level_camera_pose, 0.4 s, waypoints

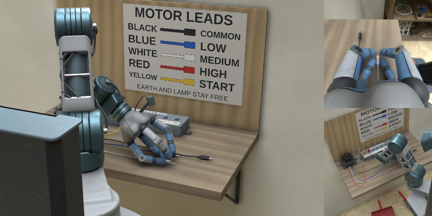R 10 690 1383, 72 62 -31, -68 55 -48, 22, tips 0 -21 157, 21 0 157, 0 21 158, -21 0 158. Camera 719, 0 37 93, 100 0 0
R503672596572562469432555452022t500500500i500500500m500500500r500500500

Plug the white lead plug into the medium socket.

R503673596572562470432555452008t500508500i492500500m500492500r508500500
